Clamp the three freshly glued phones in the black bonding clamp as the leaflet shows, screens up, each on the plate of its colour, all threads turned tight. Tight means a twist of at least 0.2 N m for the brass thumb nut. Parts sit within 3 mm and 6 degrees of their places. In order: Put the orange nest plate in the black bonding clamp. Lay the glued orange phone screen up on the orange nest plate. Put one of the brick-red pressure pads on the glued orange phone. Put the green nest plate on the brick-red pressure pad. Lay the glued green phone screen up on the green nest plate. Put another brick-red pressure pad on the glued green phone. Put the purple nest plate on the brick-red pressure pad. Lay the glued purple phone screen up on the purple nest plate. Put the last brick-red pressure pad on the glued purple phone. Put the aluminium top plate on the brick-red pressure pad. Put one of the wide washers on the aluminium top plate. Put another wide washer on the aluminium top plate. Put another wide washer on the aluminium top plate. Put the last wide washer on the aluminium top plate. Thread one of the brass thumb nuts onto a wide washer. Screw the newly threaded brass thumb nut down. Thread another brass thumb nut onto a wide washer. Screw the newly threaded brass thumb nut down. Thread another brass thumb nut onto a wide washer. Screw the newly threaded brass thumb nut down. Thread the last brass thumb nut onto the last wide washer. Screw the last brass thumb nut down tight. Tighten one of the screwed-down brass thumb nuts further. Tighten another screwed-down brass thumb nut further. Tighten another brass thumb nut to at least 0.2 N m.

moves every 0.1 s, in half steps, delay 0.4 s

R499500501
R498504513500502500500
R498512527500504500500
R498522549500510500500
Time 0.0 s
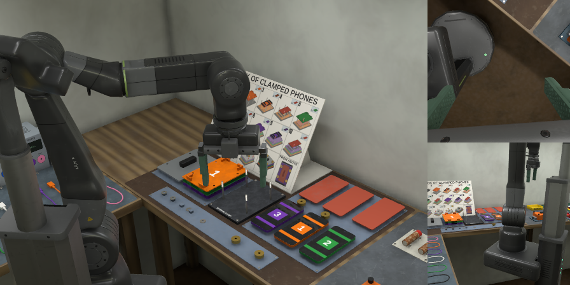C528 R503673530500600500599500486110e411600533

R498532572500514500500
R496540588500516500500
R496542596500518500500
R496544599501518499500
R497546600501518499500
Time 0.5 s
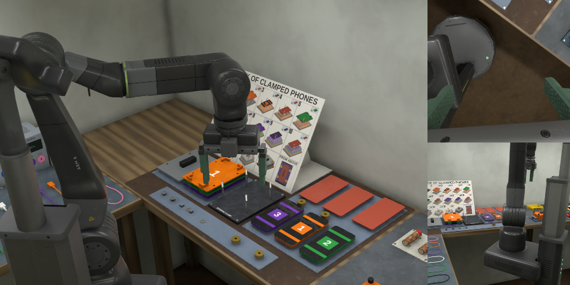C528 R502678540500600500598500480110e412600532

R496546599501518501500
R497546600501518501500
R497546600501518499500
R496544599501518499500
R496544599503518500500
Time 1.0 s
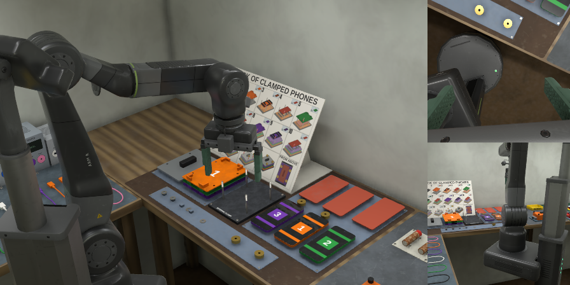C528 R501690566500600499593500464110e421600534

R496544599501520501500
R497546600500520500500
R499546599501518499500
R497544598503518500500
R497544598503518500500
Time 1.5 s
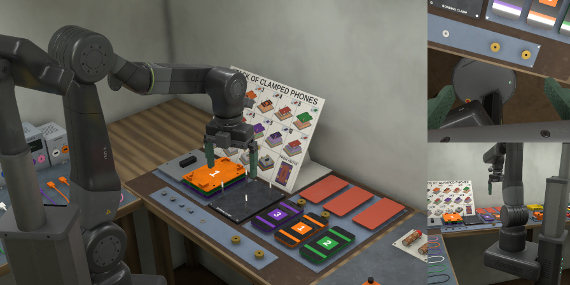C528 R501701589500600500587500450110e430601543

R496546599501518499500
R496546599500518500500
R497542592501518501500
R497538583503516500500
R498528564501512499500
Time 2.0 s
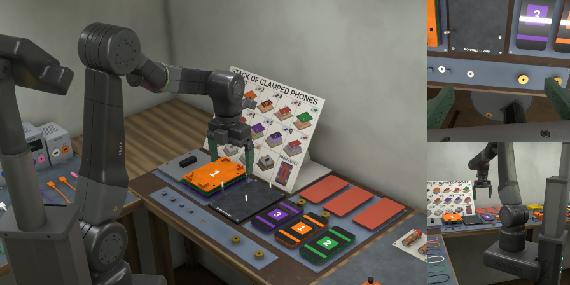C528 R500713616500600500577500436110e441605561

R497518542501508499500
R498508521
R498502507
hold
hold
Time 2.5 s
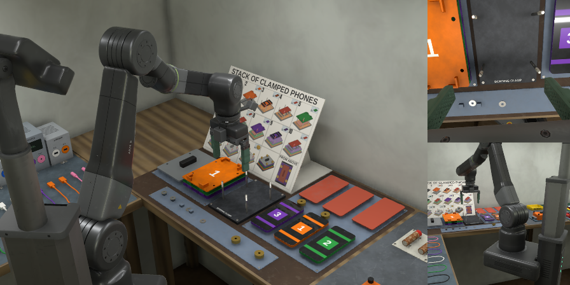C528 R500723638500600499567499425110e447614580

hold
hold
hold
R496496496
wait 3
R498504513500502500483
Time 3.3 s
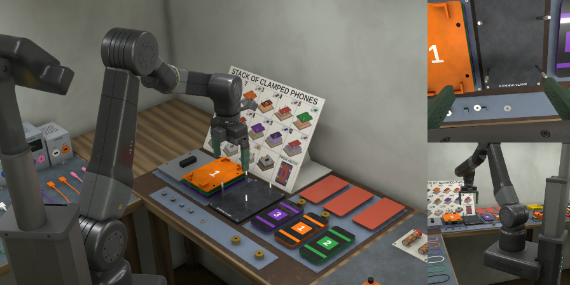C528 R499724640500600500566500425110e448615582

R500508531
R499516551
R499520565
R499524579
R499524588
R499526591
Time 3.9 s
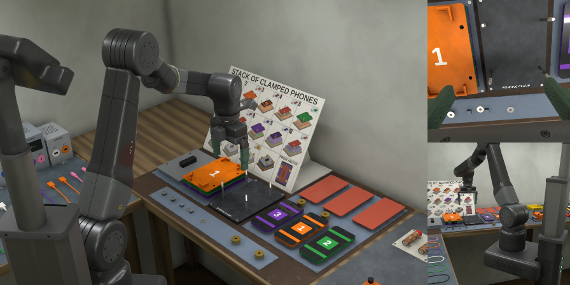C528 R499725643500600500565500424110e448616584

R497526586
R499522574
R498518558
R500518534
R500518514
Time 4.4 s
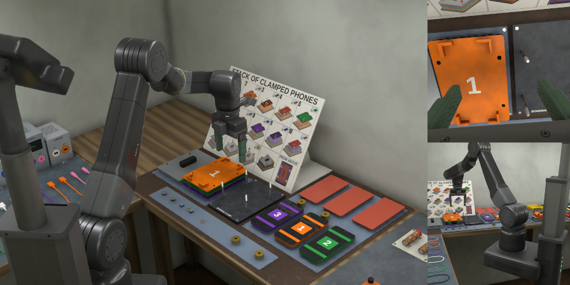C528 R499732667500600500565500424093e452631603

R499510504
hold
R499498499
hold
R499500499
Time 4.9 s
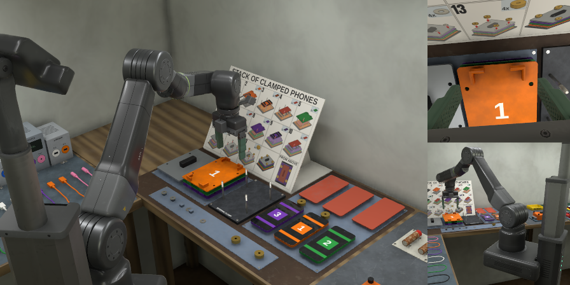C528 R499738678500600500565500424093e453638610

R499512499
R499526499
R500534497
R500536497
R499530499
R497520497
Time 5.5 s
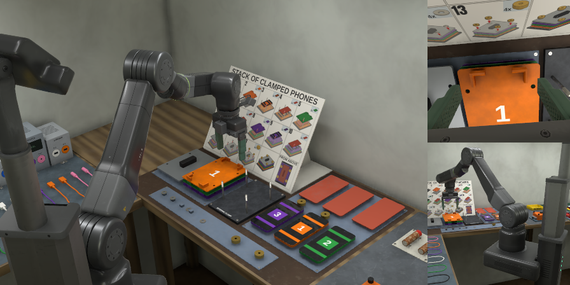C528 R499739678500600500565500424093e453638610

R497510497
hold
hold
R499498499500500500479
hold
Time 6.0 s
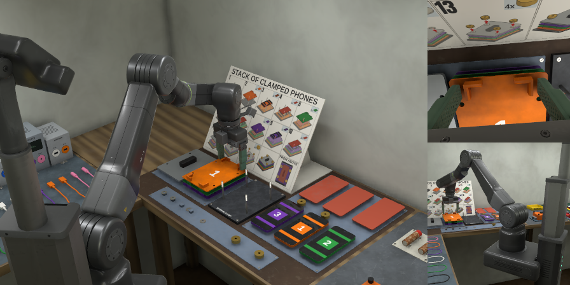C528 R500748678500600500565500424093e454641612

hold
hold
hold
hold
hold
hold
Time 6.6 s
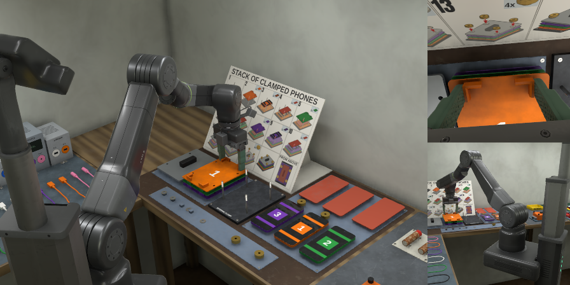C528 R500748678500600500565500424082e454642613

R499482499
R499464499
R501446496
R506440489
R520452472
R535470455
R549486438
R557494430
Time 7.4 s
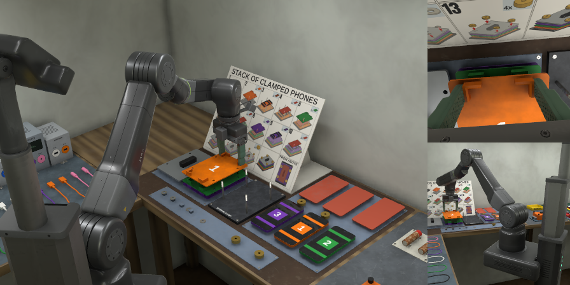C528 R500740678500600500565500424082e453637609

R560498424
R559498429
R549498438
R537502450
R523508469
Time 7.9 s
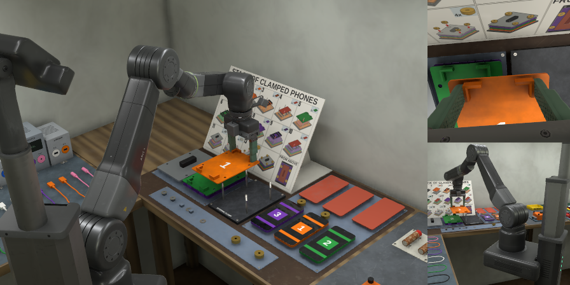C528 R512735663500600500565500424082e459632600

R510514485
R500510494
R497502497
hold
hold
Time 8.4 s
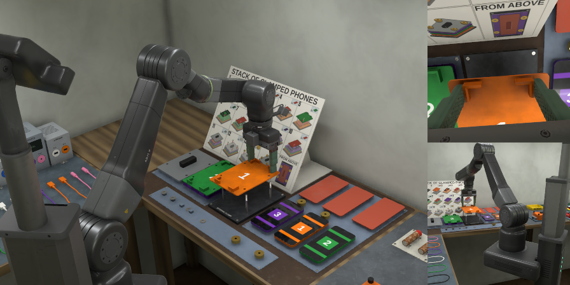C528 R523736651500600500565500424082e464631596

R499498499
R499502499
R499506499
R499508499
R499508499
R497508497
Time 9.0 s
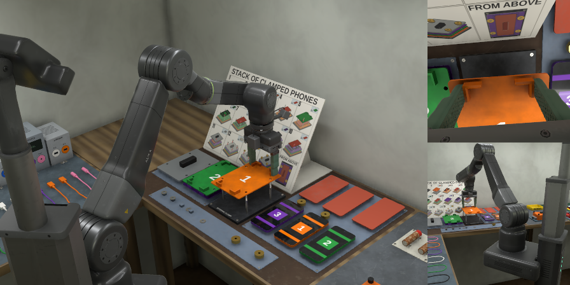C528 R523738651500600500565500424082e465631596

R496508499
hold
hold
hold
R499510499
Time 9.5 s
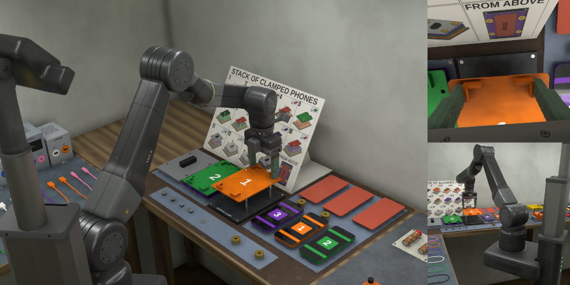C528 R523741650500600500565500424082e465632597

R499524499
R499538499
R497542497
R497540497
R497534497
R499526499
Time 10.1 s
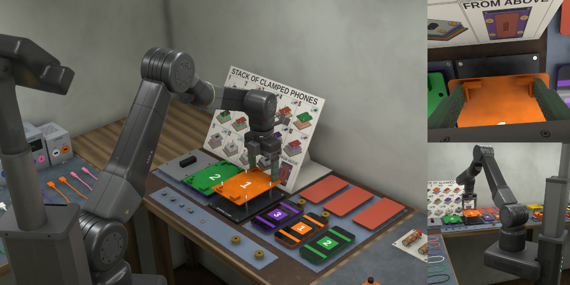C528 R523745651500600500565500424082e467635599

R499516499500502500510
R499506499500502500509
R497500497500500500500
hold
hold
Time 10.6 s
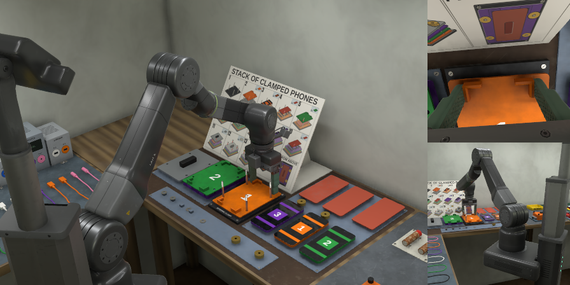C528 R523754651500600500565500424082e468638602

hold
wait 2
R497482500
R497462500
R499438499
R500424497500500500490
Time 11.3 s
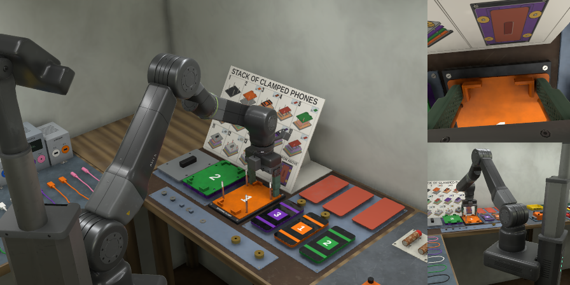C528 R523755650500600500565500424091e469639602

R503428486
R509442472
R521466447
R528486425
R534496411
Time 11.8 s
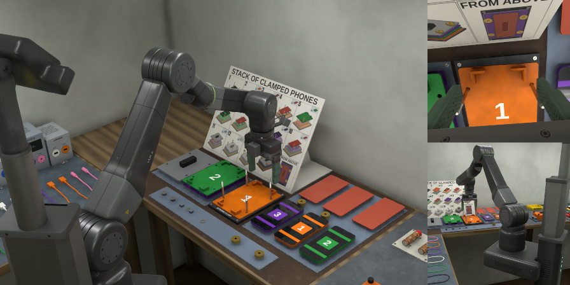C528 R524740650500600500565500424091e465632597

R537498406
R538498404
R537498406
R537496406
R537498406
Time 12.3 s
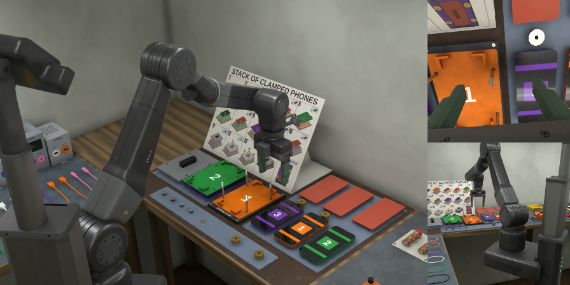C528 R531736633500600500565500424081e467627588

R534502411
R531508423
R522524445
R510542468
R503542486
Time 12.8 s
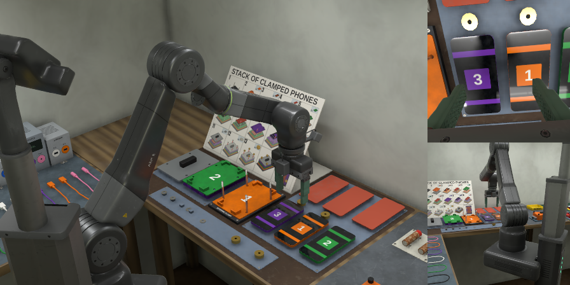C528 R541736608500600500565500424081e473623576

R500532494
R499516499
R497504500
hold
hold
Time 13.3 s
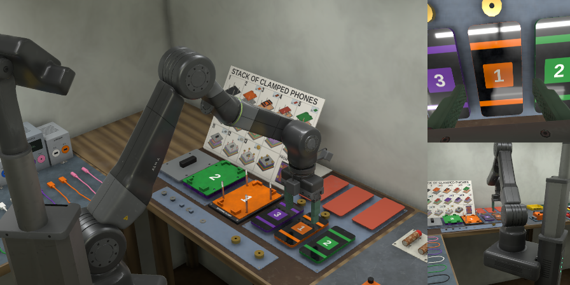C528 R546744597500600500565500424081e479625573

R497512500
R496526499
R496536499
R497534497
R499528499
R499520499
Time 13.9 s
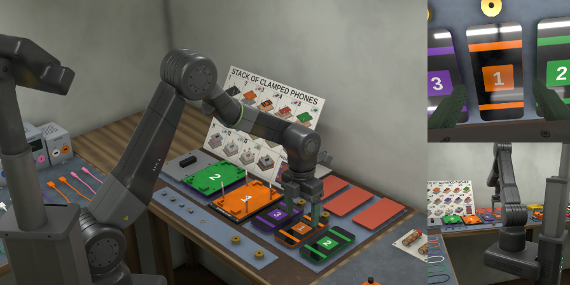C528 R546746598500600500565500424081e480627574

R497510500
hold
hold
R499498499500498500480
hold
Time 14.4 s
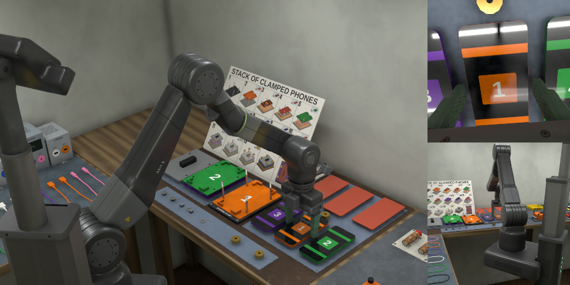C528 R546755597500600500565500424081e484631576

R499498499500500500500
hold
hold
hold
R499480499
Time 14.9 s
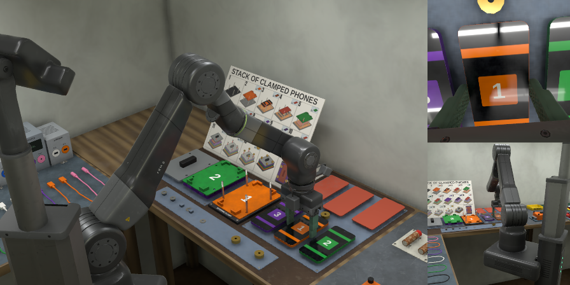C528 R545755597500600500566500425071e484631576

R499458499
R499432499
R496418501
R487424513
R474442525
R457468548
R441486566
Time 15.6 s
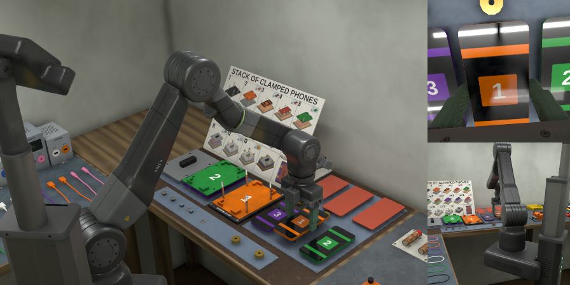C528 R546745598500600500565500424071e478625573

R433496577
R430498580
R428498581
R428498581500502500500
R430498580
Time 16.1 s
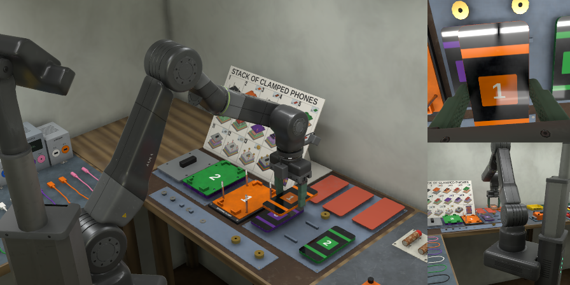C528 R537735607500600499565500424071e471621575

R433500574
R445508559503500500500
R461520543
R480540522
R491554506
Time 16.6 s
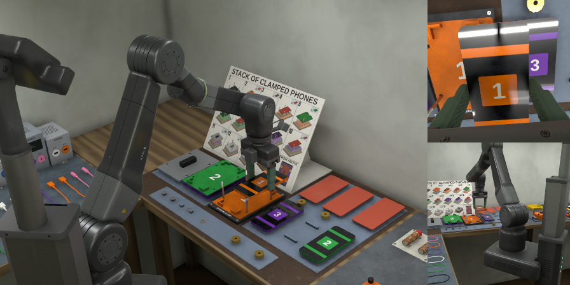C528 R517736631500600499565499424071e459621586

R499550499
R497534497
R497516497
hold
hold
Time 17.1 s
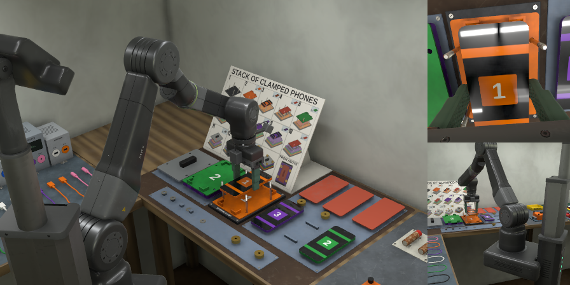C528 R510744639500600500565500424071e459625591

hold
R499510499
R500524500
R500526500
R499520499500500500510
R497510497500500500508
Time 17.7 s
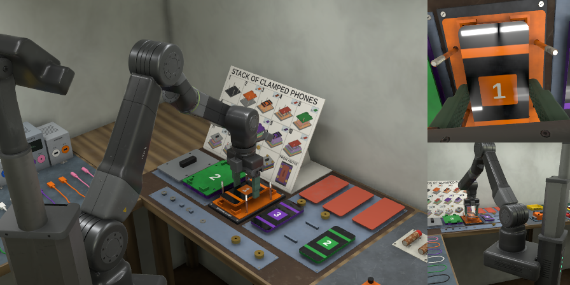C528 R510749639500600500565500424071e460627594

hold
hold
hold
hold
hold
